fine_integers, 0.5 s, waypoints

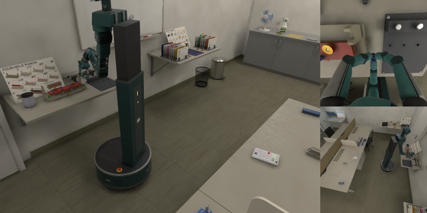R 451 -175 95, 1 0 -100, -79 -61 0, 10, tips 0 -13 152, 11 6 152, -12 7 152. Base. Camera -908 1329 950, 32 -79 -52, -92 -39 2
45133,-17547,9510,28200,-13833,107,969,0,-1303,15197,1102,636,15222,-1186,684,15188,0,0,0

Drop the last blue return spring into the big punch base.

47103,-9339,10044,28407,-13542,77,0,0,-540,14815,83,83,14647,-185,92,14623,0,0,-3
